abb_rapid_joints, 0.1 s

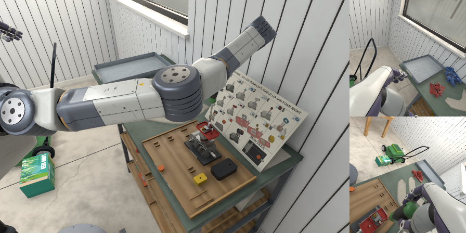R joints -46 104 50 51 133 -100 -88, 447 -616 356, 1 0 -100, 40 91 0, 29, tips 14 24 125, 24 68 126, 7 68 126, -10 40 66, -21 39 59. L joints 47 71 -15 121 80 -73 85, 520 273 436, 25 -72 -64, -91 -41 11, 96, tips 15 12 123, 21 -106 124, 4 -106 125, -13 -107 122, -28 -104 102. Torso joints 789. Camera -219 -630 739, 75 18 -63, 23 -97 0
T_ROB_R: MoveAbsJ [-45.5,103.8,50.4,50.9,132.9,-99.8,-88.2], vmax, fine, tool0;
T_ROB_R: g_MoveTo 29.4;
T_ROB_R: Set_thumb [14.5,23.7,124.8];
T_ROB_R: Set_index [24.3,67.9,125.6];
T_ROB_R: Set_middle [6.5,68.3,125.5];
T_ROB_R: Set_ring [-9.6,40.2,65.9];
T_ROB_R: Set_little [-20.9,38.9,59.5];
T_ROB_L: MoveAbsJ [47.2,71.0,-15.1,121.4,79.7,-72.8,85.2], vmax, fine, tool0;
T_ROB_L: g_MoveTo 96.0;
T_ROB_L: Set_thumb [15.0,12.0,123.1];
T_ROB_L: Set_index [21.1,-105.6,124.2];
T_ROB_L: Set_middle [4.0,-106.2,125.3];
T_ROB_L: Set_ring [-12.6,-106.9,121.5];
T_ROB_L: Set_little [-28.2,-104.4,102.2];
Set_torso [789.1];

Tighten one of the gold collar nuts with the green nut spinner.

T_ROB_R: MoveAbsJ [-35.6,95.0,50.3,63.4,121.4,-90.3,-64.9], vmax, fine, tool0;
T_ROB_R: g_MoveTo 14.5;
T_ROB_R: Set_thumb [15.5,27.7,123.8];
T_ROB_R: Set_index [23.3,65.9,124.6];
T_ROB_R: Set_middle [6.5,67.3,124.5];
T_ROB_R: Set_ring [-9.7,39.9,65.1];
T_ROB_R: Set_little [-20.6,38.9,59.7];
T_ROB_L: MoveAbsJ [47.1,71.3,-14.8,121.8,79.9,-72.8,85.4], vmax, fine, tool0;
